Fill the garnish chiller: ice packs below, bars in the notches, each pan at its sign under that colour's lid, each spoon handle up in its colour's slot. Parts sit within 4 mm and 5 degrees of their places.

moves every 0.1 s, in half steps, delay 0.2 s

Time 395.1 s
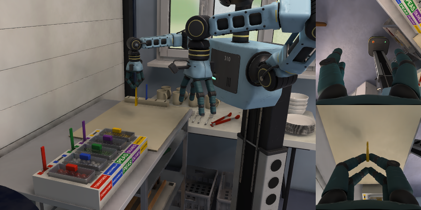C517 R468604646500600500595500468000t518491629i519506630m481504630r481495629e541545669 L529570470500600500464500593112t519566631i519434631m481434631r481566631e599506440

R446488363
R445488364
R445488364i500459463
R445488364e394528426
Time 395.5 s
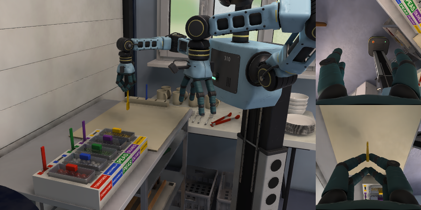C517 R459603625500600500595500468000t518491629i519506630m481504630r481495629e525550664 L529570470500600500464500593112t519566631i519434631m481434631r481566631e599506440

R446488363e395518413
R446488363
R445488364
R445488364
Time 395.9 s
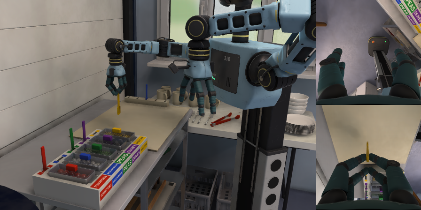C517 R450601603501600500595499468000t518491630i519506630m481504630r481495629e507555653 L529570470500600500464500593112t519566631i519434631m481434631r481566631e599506440

R445490364
R447494367
R450498373
R454506386
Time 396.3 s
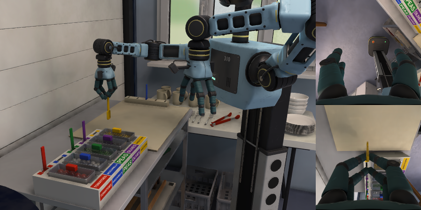C517 R440599582501600500595499468000t518491630i519506630m481504630r481495629e493557636 L529570470500600500464500593112t519566631i519434631m481434631r481566631e599506440

R461512404
R471520430
R482524454
R491520475
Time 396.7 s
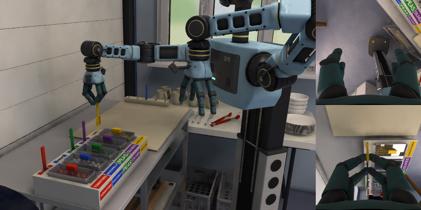C517 R433600563501600500595499468000t518491630i519506630m481504630r481495629e486557617 L529571470500600500464500593112t519566631i519434631m481434631r481566631e599506440

hold
hold
R501502502t500528482i500459462
hold
